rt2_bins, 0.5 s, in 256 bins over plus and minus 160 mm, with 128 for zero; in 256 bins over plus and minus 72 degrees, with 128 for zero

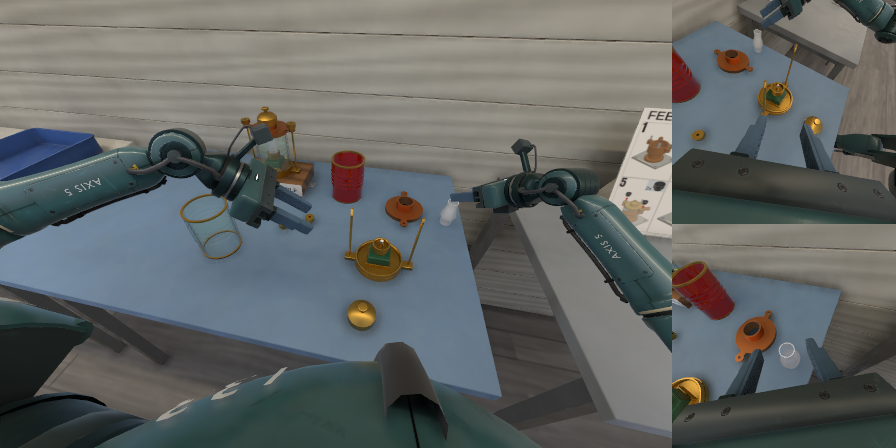R 658 -192 120, 64 45 -62, 58 -82 0, 60. L 416 147 191, 25 -72 -65, -94 -33 0, 47. Base. Head 13 44. Camera 109 18 488, 70 16 -70, 22 -98 0

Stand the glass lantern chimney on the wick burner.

0 135 129 120 128 128 126 117 128 128 128 128 128 128 146 128 128 128 128 128
